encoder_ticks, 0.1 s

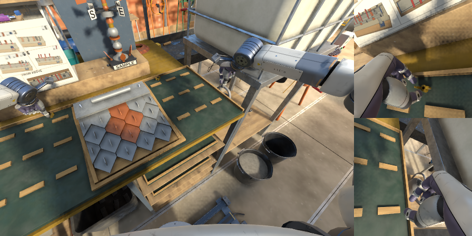R joints 95 46 -100 84 -113 57 -131, 691 -273 141, 0 0 -100, 100 -5 0, 6, tips 15 32 124, 15 62 125, 6 44 75, -10 40 66, -21 39 60. L joints 95 56 -122 61 -112 52 -102, 643 594 46, 1 0 -100, -56 -83 0, 6, tips 15 -32 125, 15 -62 126, 6 -44 75, -10 -40 66, -22 -39 60. Torso joints 729. Base. Camera 128 -6 557, 65 -5 -76, -8 -100 0
3128,2577,912,2999,765,2696,554,6,15,32,124,15,62,125,6,44,75,-10,40,66,-21,39,60,3134,2688,655,2741,768,2639,882,6,15,-32,125,15,-62,126,6,-44,75,-10,-40,66,-22,-39,60,729,0,0,2048

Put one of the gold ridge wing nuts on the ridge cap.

3128,2576,912,2998,765,2696,553,6,15,31,124,15,62,125,6,44,75,-10,40,66,-21,39,59,3126,2686,654,2738,767,2633,886,6,15,-32,125,16,-63,126,6,-44,75,-10,-40,66,-21,-39,60,729,0,0,2048
